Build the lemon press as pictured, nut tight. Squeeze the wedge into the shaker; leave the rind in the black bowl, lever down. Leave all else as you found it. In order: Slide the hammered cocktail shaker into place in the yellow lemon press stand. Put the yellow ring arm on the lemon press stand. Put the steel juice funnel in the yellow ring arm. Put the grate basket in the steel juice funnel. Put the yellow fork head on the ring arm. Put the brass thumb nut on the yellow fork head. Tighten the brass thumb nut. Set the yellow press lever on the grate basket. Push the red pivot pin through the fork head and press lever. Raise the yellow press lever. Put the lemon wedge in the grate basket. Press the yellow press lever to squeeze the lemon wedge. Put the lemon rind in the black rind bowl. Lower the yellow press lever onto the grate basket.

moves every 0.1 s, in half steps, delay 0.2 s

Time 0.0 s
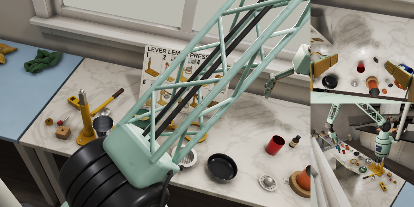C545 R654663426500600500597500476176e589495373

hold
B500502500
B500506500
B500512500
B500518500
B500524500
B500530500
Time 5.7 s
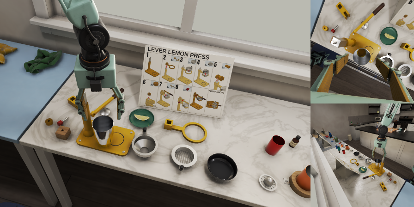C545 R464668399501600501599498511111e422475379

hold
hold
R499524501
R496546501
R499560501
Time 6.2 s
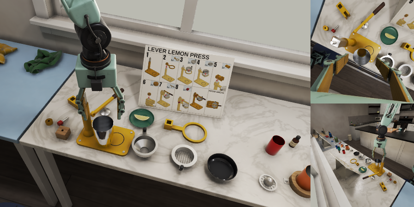C545 R465669400501600500599499511111e422475380

R497556500
R500548500
R500536500
R500520500
hold
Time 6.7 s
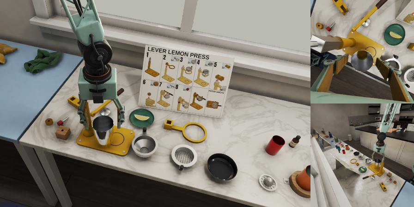C545 R464683400500600500599500511111e431485384

hold
hold
R500500500500500500468
hold
hold
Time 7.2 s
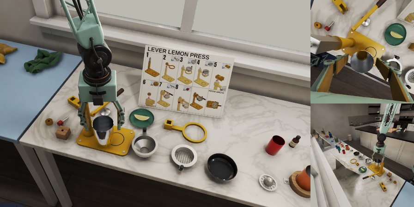C545 R464685400501600500599499511111e433487385

hold
hold
hold
R500498500
R508492503
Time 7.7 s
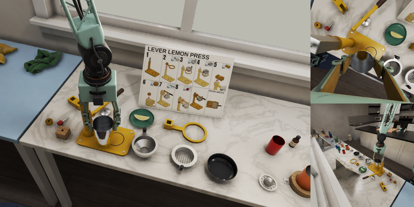C545 R464685400500600500599500511080e433487385

R518486508
R528488513
R536494516
R537500518
R536502516
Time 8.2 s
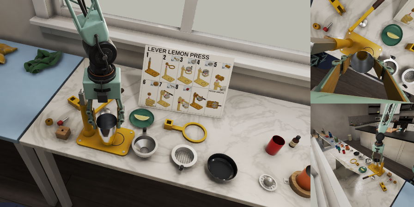C545 R469683402500600500599500511080e432487385

R523508511
R514512506
hold
hold
hold
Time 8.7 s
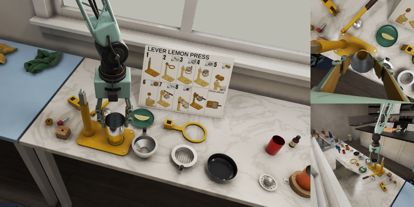C545 R475685405500600500599500511080e435491386

R500500500
R500500500500500500520
hold
hold
hold
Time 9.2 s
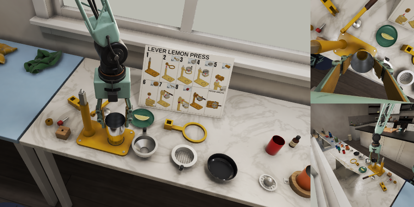C545 R475685405500600500599500511083e435491386

R500496500
R500470500
R501440501500502500500
R514426506500514500500
R532436512500530500500
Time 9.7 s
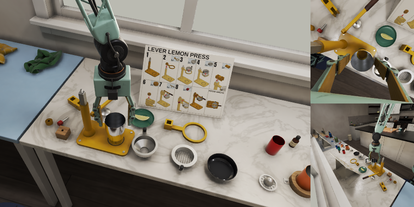C545 R475680405500600500599500511101e434489385

R551460518499548501500
R562482524500560503500
R569498529501564501500
R571502528500564500500
R569502526500564497500
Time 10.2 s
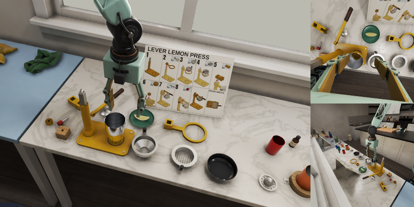C545 R487668410500600500596500471101e429483383

R569504526500564497500
R568506525500564497500
R571512528502564496500
R569522526502562496500
R569532526502562496500
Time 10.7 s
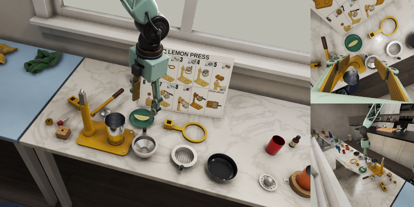C545 R506669417499600499562500421101e437492386

R569548526502564496500
R568562528500564497500
R565574525502558496500
R558580523502552496500
R546568518503542494500
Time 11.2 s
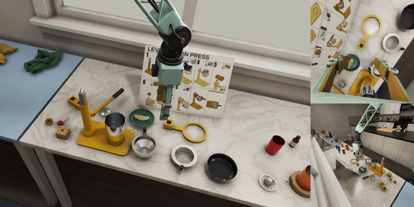C545 R524681424498600499506499400101e449510390

R533550513503530494500
R517526507503516494500
hold
hold
hold
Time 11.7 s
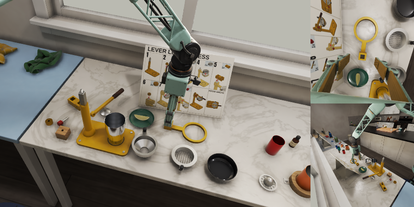C545 R534694428499600500476499403101e458527394

hold
hold
R501520499499500499460
R501542499
R501558499500500500500
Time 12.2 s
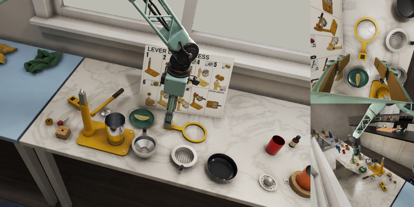C545 R534694428500600500476500403101e457526393

R501554499
R501546499
R500536500
R499518499
hold
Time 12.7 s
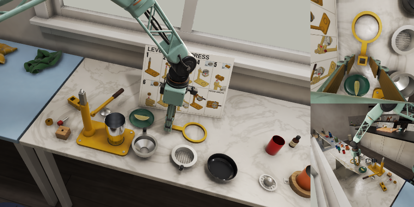C545 R534708428500600500476500403061e461535395

hold
hold
R500500500500500500460
R500500500500500500460
R500500500500500500460
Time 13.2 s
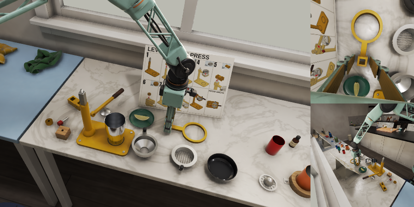C545 R534709428500600500476500403061e462537395

R500500500500500500460
R500500500500500500460
R500500500500500500490
R499494501500500500490
R494468500500500500490
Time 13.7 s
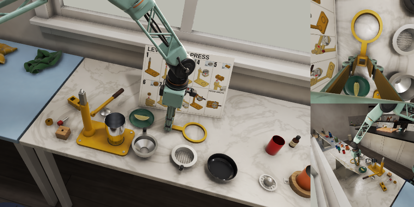C545 R534709428500600500476500403036e462537395

R485438498
R455424492
R427426488
R412430486
R410430484
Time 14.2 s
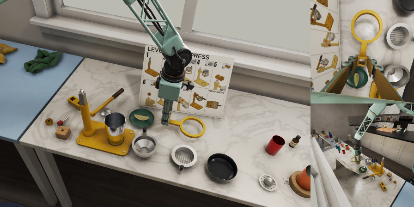C545 R527697426502600501476501403036e457526394

R410434484
R410434484
R412432486
R410432484
R410432484
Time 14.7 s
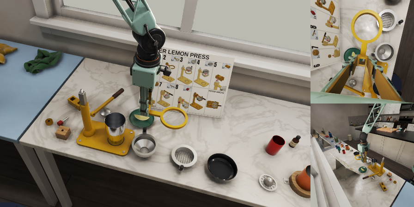C545 R503679422503600501476502403036e441500391

R410432484
R412432486
R412434486
R410434484
R410434484
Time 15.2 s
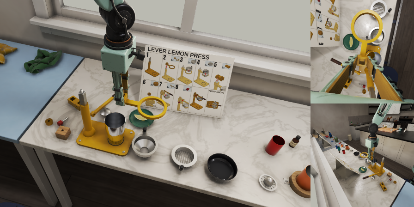C545 R479661418503600501476501403036e422479387

R412434486
R412434486
R412440483
R417456486
R447496492
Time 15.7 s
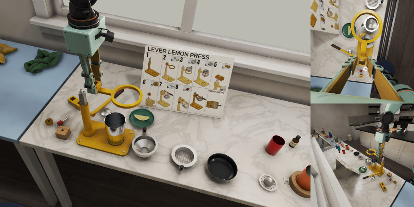C545 R454643414502600501476501403036e400461380

R480534496
R500536500
hold
hold
hold
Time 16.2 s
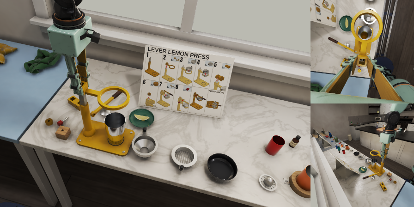C545 R445645412499600500476500403036e395458380

hold
hold
R500504500
R501508499500500497500
R501512499
R500512500
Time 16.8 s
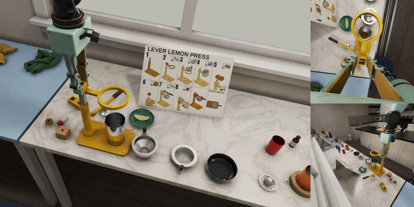C545 R445645412500600500476500403036e395458380

R500508500499500499500
hold
R500496500
hold
R500502500
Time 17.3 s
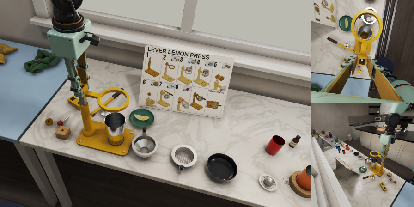C545 R445647412501600500476500403036e397459381

R500520500
R500540500
R500552500
R500552500
R500540500
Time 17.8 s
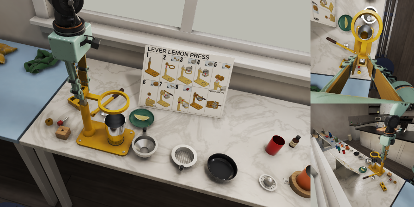C545 R445652412501600500476500403036e400462383

R500524500
R500510500
hold
hold
hold
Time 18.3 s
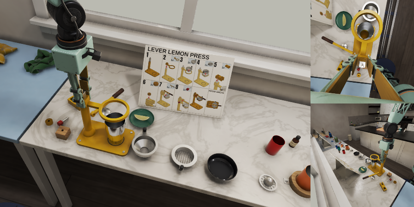C545 R445661412501600500476500403036e407468388

R500500500500500500516
hold
hold
hold
hold
hold
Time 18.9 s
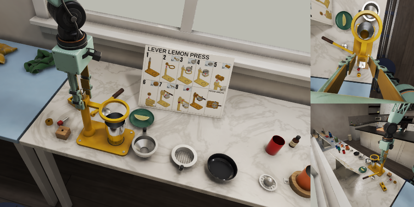C545 R445661412501600500476500403052e407468387

R500482500
R500450500
R510426499500498500500
R531418499501496501500
R561444496500492503500
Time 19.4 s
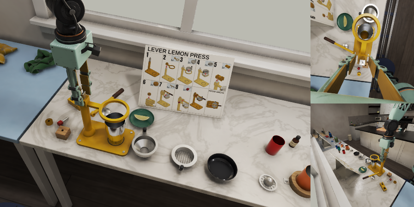C545 R445654412501600500476500403052e403464385

R588484493499488501500
R606516496499486501500
R612524496499486501500
R612522493499486499500
R612524493500486497500
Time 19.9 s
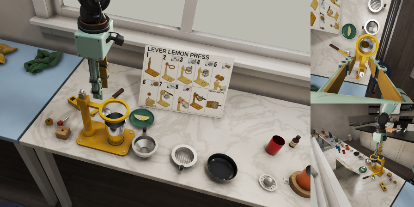C545 R466647411499600500486500401052e405463379

R609528493502486496500
R608532494500486494500
R598548495500486494500
R584570494500488494500
R560590495500492494500
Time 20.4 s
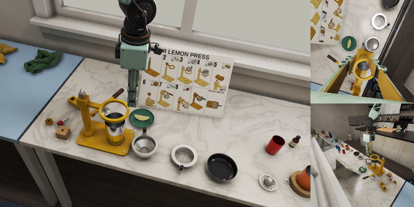C545 R495653410498600500499500400052e425477379

R533604497
R513600499
R504580499
R500550500
R500522500
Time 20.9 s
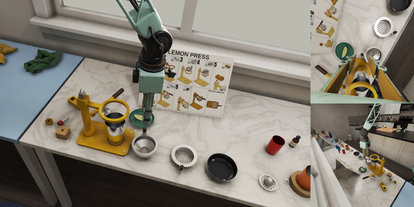C545 R506677409498600499504500400052e442496382

hold
R499500499
hold
hold
R500522500500500500484
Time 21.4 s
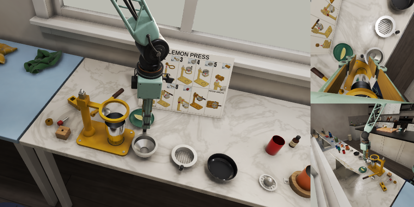C545 R506682409500600500504500400052e444500383

R500542500
R501556501
R501554501
R499546501
R500534500
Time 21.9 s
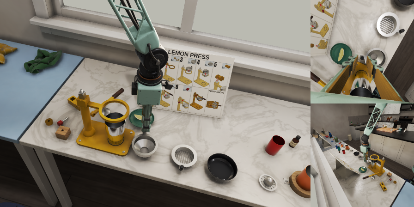C545 R506691409500600500504500400036e448505385

R499516499
R500506500
hold
hold
R500500500500500500464
